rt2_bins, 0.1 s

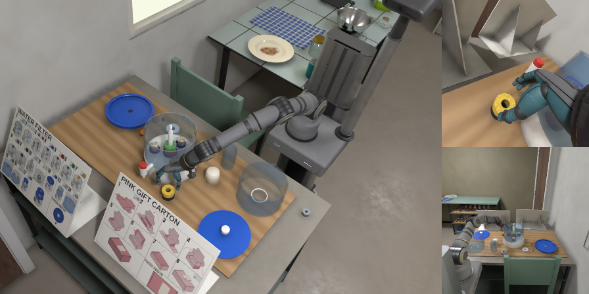R 671 -233 82, 28 10 -95, 34 -94 0, 62, tips 13 2 105, 20 76 105, 6 77 106. Base. Camera 1317 350 1317, -57 -34 -75, -61 78 11

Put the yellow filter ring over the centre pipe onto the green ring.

0 128 128 126 128 128 128 59 128 128 128 128 128 128 128 128 128 128 128 128
